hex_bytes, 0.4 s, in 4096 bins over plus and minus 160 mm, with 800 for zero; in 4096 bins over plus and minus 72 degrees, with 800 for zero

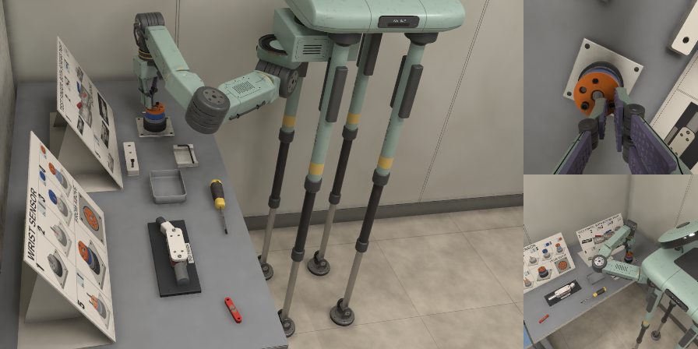R -234 972 1662, 0 100 0, -77 0 -63, 8. Base. Camera 1075, 7 59 81, 99 -11 0

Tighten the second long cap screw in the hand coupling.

7FA8027DB7FE8024B3E43800800800
